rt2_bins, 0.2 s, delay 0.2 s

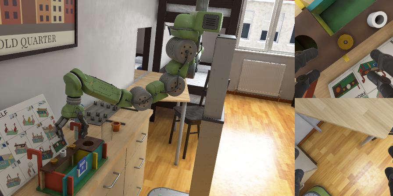R 161 -721 225, 34 -28 -90, -71 -71 -5, 126, tips 18 -74 147, 18 74 147, -18 74 147, -18 -74 147. L 466 505 145, 3 8 -100, 64 76 8, 76, tips 19 46 146, 18 -46 147, -18 -46 147, -18 46 147. Base. Camera -92 1393 686, 24 -92 -32, -96 -28 9

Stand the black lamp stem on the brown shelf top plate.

0 128 128 128 128 128 128 0 128 128 128 128 128 128 128 128 128 128 128 128 131 125 133 133 121 156 99 128 128 128 128 128 128 128 128 128 128 128 128 128 128 128
